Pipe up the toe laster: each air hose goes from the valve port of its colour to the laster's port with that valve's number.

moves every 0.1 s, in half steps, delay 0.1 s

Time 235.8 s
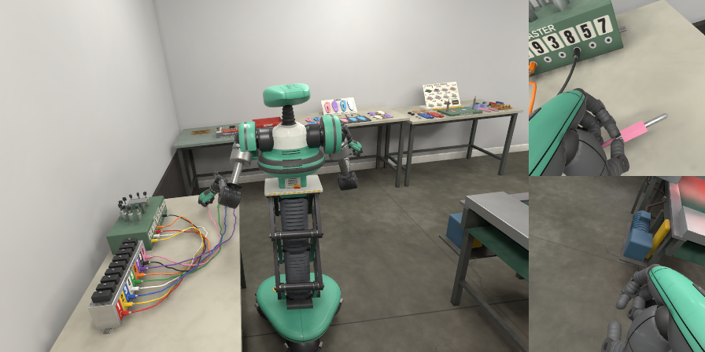C524 R626685713492594532599512491007t518531606i518563608m506543574r490540566l478539560e598690633 L392727674491594533597500526000t518462606i519445608m507455563r490459556l478459551e444673582

Li503513492r499498500
hold
hold
L488488499500490500500
L473474495500480500500
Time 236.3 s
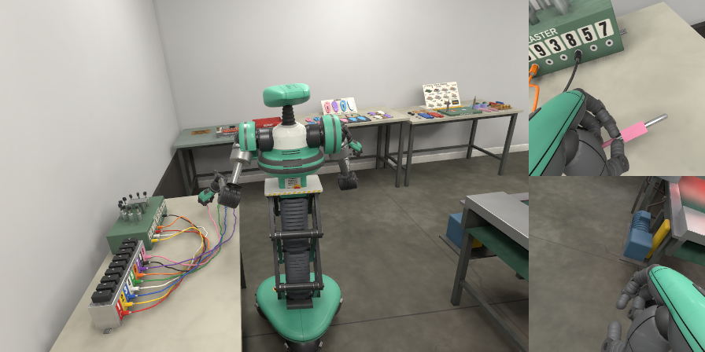C524 R626686713492594532599512491007t518531606i518563608m506543574r490540566l478539560e598690633 L392727674491594533596500526000t518462606i519445608m507455562r490457556l478459551e444674582

L463466491502472499500
L457466485503466496500
L457470479501464497500e494516525
L458474473502464499500e493512523
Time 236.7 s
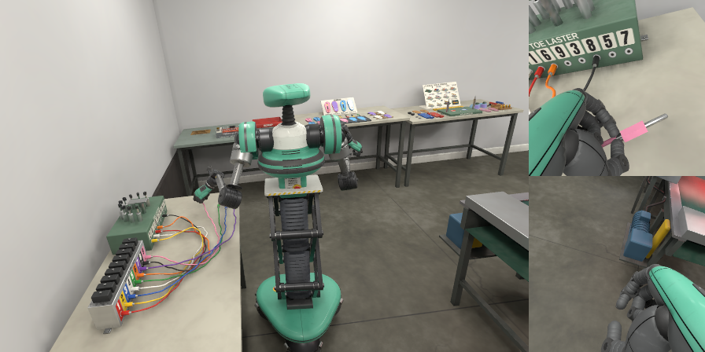C524 R626686713491594532599512491007t518531606i518563608m506543574r490540566l478539560e598690633 L384720671485594532588498547000t518462606i519445608m507455562r490457556l478459551e443677588

L460478468502464499500e497512521
L461484465502464499500e499512521
L464490462502464499500e501512520
L467494458502464499500e500512518
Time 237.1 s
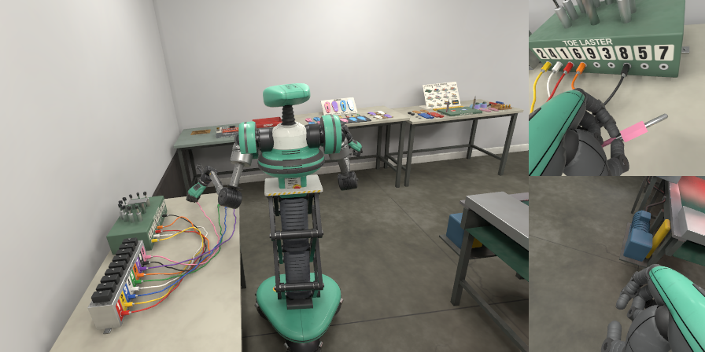C524 R626685713491594532599512491007t518531606i518563608m506543574r490540566l478539560e598690633 L375715664478593529572496569000t518462606i519445608m507455562r490457556l478459551e443680592

L468500456501464497500e500510518
L468502456501464497500e500510518
L469506455502464499500e500508518
L471512454502464499500
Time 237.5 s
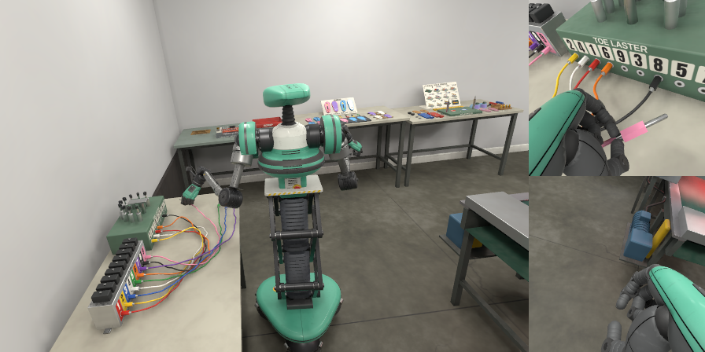C524 R626685713491594532599512492007t518531606i518563608m506543574r490540566l478539560e598690633 L367716654473593524551493586000t518462606i519445608m507455562r490457556l478459551e443682596

L471514454502464499500
L472516456502464499500
L473518457502464499500
L475520461502464499500
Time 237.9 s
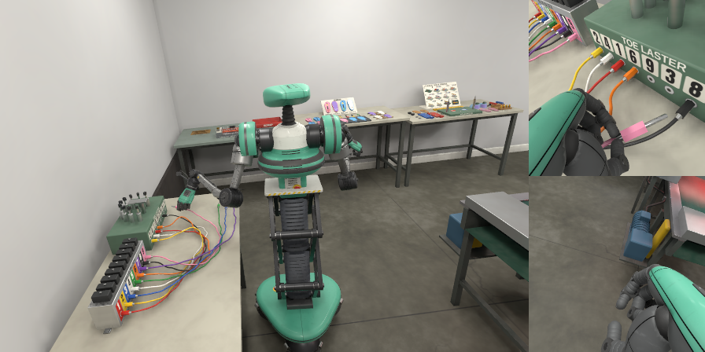C524 R626686713491594532599512491007t518531606i518563608m506543574r490540566l478539560e598690633 L361719644468593518526490596000t518462606i519445608m507455562r490457556l478459551e443684601

L478524464501464497500e487504524
L477528467501466497500e484502523
L474534468502472499500e485502520
L473538471502480499500t502485491i503515491
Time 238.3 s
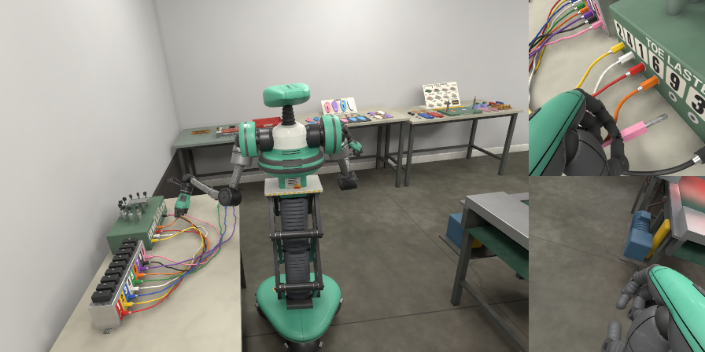C524 R626686713491594532599512491007t518531606i518563608m506543574r490540566l478539560e598690633 L355725636466593511500489599000t518462606i519445608m507455562r490457556l478459551e440685606

L476534478
L481526489500498500500t502482489i504517489
L489514496r500500499
Lt502486492i503513492l500499499
